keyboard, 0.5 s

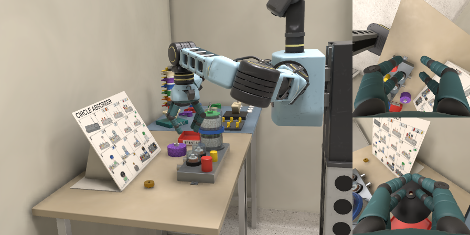R -10 282 1602, -74 53 -41, -49 -1 87, 0, tips 19 -5 131, 19 8 130, -19 16 131, -19 -18 131. L 16 287 1070, 0 100 0, -98 0 -20, 33, tips 19 25 131, 19 -24 131, -19 -25 131, -19 25 131. Base. Camera 506, -1 23 97, 100 5 0

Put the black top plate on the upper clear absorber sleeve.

R> d59 r43 s90 q18
